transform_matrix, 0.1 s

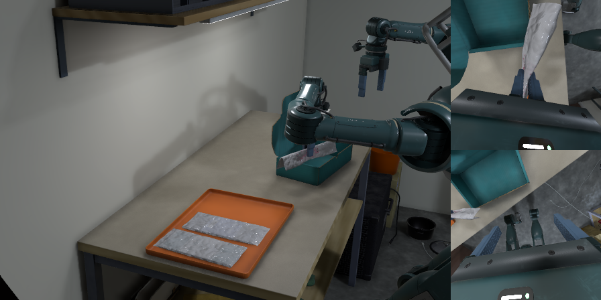R 402 -110 283, 0 0 -100, 0 -100 0, 110. L 434 186 132, -1 1 -100, -98 18 1, 10. Base. Camera -474 1485 738, 65 -67 -36, -71 -70 1
right matrix: 1.000 -0.002 0.001 0.402 -0.002 -1.000 0.001 -0.110 0.001 -0.001 -1.000 0.283; gripper: 0.110
left matrix: -0.175 -0.984 -0.013 0.434 -0.984 0.175 0.007 0.186 -0.005 0.014 -1.000 0.132; gripper: 0.010
base: 0.000 0.000 0.000

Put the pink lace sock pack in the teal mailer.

left matrix: -0.010 -1.000 -0.011 0.461 -1.000 0.010 -0.003 0.145 0.003 0.011 -1.000 0.131
